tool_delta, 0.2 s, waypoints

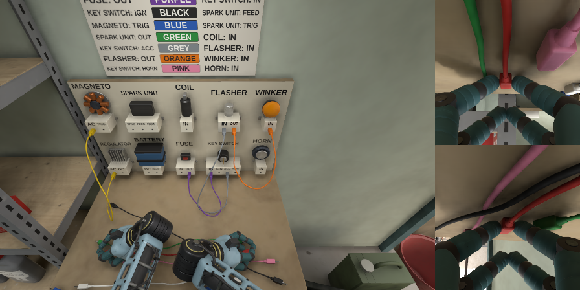R 91 653 271, 70 61 36, -46 0 89, 10, tips 18 -13 131, 19 13 131, -19 7 132, -19 -6 131. L -334 653 266, -78 62 0, 0 0 -100, 11, tips 19 11 131, 19 -16 131, -19 -8 131, -19 6 131. Base. Head 0 41. Camera 1501, 0 66 75, 100 0 0

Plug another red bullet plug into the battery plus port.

R498500498499500499490t500519491i500472485m500474483r500526483 L499500499500500500499t500500500i500501499m500505500r500494500 B500500500 E500500
